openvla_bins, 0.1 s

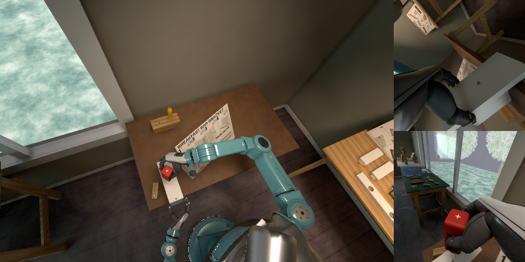R -130 185 801, -38 77 51, -84 -52 17, 35, tips 15 21 124, 21 70 125, 5 71 125. L -111 384 982, -38 -80 47, -92 30 -24, 69, tips 15 -6 125, 21 -90 125, 4 -91 125. Base. Camera 1910, 7 -45 -89

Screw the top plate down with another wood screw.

128 128 128 128 128 128 54 128 128 128 128 128 128 128 128 128 128 128 128 128 128 128 145 128 128 128 128 128 128 128 128 128 128 128 128
